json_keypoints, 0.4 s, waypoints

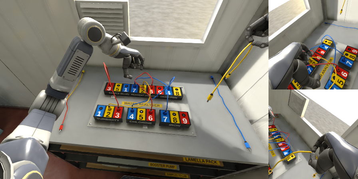R 544 -354 1189, 7 33 -94, 83 50 24, 0, tips 18 38 107, 20 53 108, 7 45 63, -11 43 56, -22 42 51. L 514 34 1054, -19 -28 -94, -84 55 0, 38, tips 15 -10 114, 15 -84 115, 6 -43 74, -10 -40 66, -22 -39 59. Base. Camera 114 6 1386, 68 6 -73, 9 -100 0
{"right": {"points": [535.0, -393.4, 1301.5, 535.7, -358.9, 1186.1, 552.3, -348.8, 1191.0], "thumb": [18.1, 38.4, 107.0], "index": [19.5, 52.5, 108.3], "middle": [6.7, 44.8, 62.6], "ring": [-10.5, 43.1, 55.7], "little": [-21.9, 41.6, 50.6]}, "left": {"points": [536.4, 68.2, 1166.7, 489.2, 50.3, 1053.9, 538.1, 18.2, 1053.7], "thumb": [15.0, -9.9, 114.4], "index": [14.9, -83.6, 115.4], "middle": [5.8, -43.2, 74.5], "ring": [-9.9, -40.5, 65.7], "little": [-21.6, -38.9, 59.4]}, "base": [0.0, 0.0, 0.000]}

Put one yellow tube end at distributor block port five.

{"right": {"points": [497.3, -389.0, 1336.1, 506.8, -342.1, 1225.5, 525.5, -337.5, 1230.9], "thumb": [18.1, 45.5, 103.4], "index": [20.4, 45.9, 104.5], "middle": [6.8, 44.6, 63.2], "ring": [-10.7, 43.5, 55.4], "little": [-21.2, 40.8, 51.3]}, "left": {"points": [532.1, -36.7, 1167.9, 485.1, -55.1, 1055.2, 534.0, -87.0, 1055.1], "thumb": [14.9, -9.8, 114.4], "index": [14.8, -83.3, 115.4], "middle": [5.8, -43.2, 74.6], "ring": [-9.9, -40.5, 65.8], "little": [-21.0, -39.0, 59.3]}, "base": [-0.1, -0.2, 0.000]}
